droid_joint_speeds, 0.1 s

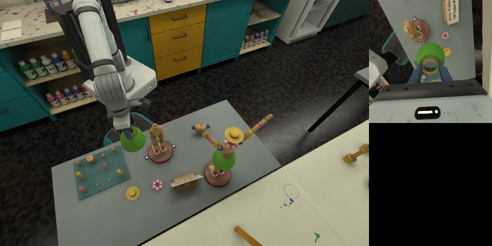R joints 31 12 108 0 61 98, 452 -240 1071, 0 0 -100, 77 -64 0, 41. Torso joints 487. Base. Camera 843 -414 1662, -35 46 -82, 79 61 1

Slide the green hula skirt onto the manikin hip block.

[-0.56, -0.29, 0.17, 0.00, 0.13, 0.56, 0.72, 0.000, 0.000, 0.000, 0.00]
